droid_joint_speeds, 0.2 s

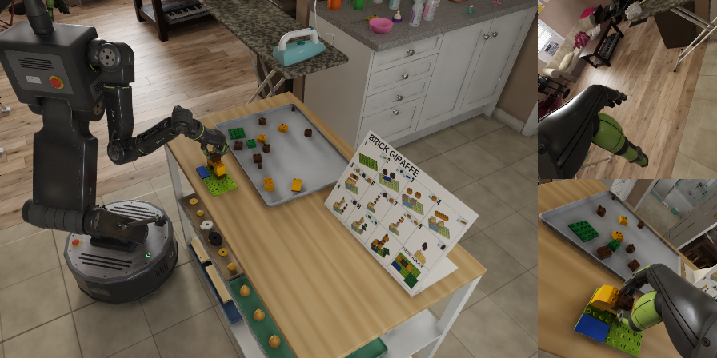R joints -26 1 107 122 55 -98 -29, -28 -553 88, 2 3 -100, 64 -77 -1, 26, tips 14 27 124, 23 67 125, 6 67 125, -10 43 56, -22 42 51. L joints 74 59 -42 122 69 -102 50, 443 260 335, 0 0 -100, -100 0 0, 96, tips 15 12 123, 21 -106 124, 4 -106 125, -13 -107 122, -28 -104 102. Torso joints 442. Base. Camera -1135 -978 1070, 71 14 -69, 20 -98 0

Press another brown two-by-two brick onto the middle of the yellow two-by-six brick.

[0.02, -0.08, -0.10, 0.18, -0.22, 0.07, 0.04, 0.89, 0.000, 0.000, 0.000, 0.000, 0.000, 0.000, 0.000, 0.000, 0.000, 0.000, 0.000, 0.000, 0.000, 0.000, 0.000, 0.00, 0.00, 0.00, 0.00, 0.00, 0.00, 0.00, 0.00, 0.000, 0.000, 0.000, 0.000, 0.000, 0.000, 0.000, 0.000, 0.000, 0.000, 0.000, 0.000, 0.000, 0.000, 0.000, 0.000, 0.000, 0.000, 0.00]
